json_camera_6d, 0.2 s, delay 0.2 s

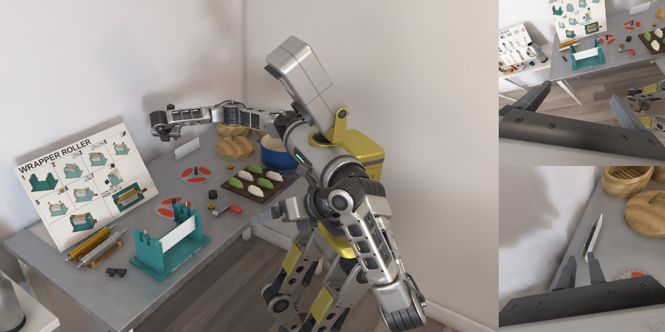R -327 -121 1787, 6 25 97, 100 5 -8, 22. L 57 126 1005, -68 31 67, 71 4 70, 110. Base. Camera 1794, -1 -86 -51
{"right": {"position": [-0.327, -0.121, 1.787], "rotation": [0.067, -0.968, 0.243, 0.996, 0.050, -0.077], "gripper": 0.022}, "left": {"position": [0.057, 0.126, 1.005], "rotation": [-0.187, -0.950, 0.251, 0.712, 0.045, 0.701], "gripper": 0.110}, "base": [0.000, 0.000, 0.000]}

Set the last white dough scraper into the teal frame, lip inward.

{"right": {"position": [-0.303, -0.136, 1.843], "rotation": [0.267, -0.943, 0.199, 0.926, 0.194, -0.325], "gripper": 0.022}, "left": {"position": [0.057, 0.126, 1.005], "rotation": [-0.187, -0.950, 0.251, 0.712, 0.044, 0.701], "gripper": 0.110}, "base": [0.000, 0.000, 0.000]}
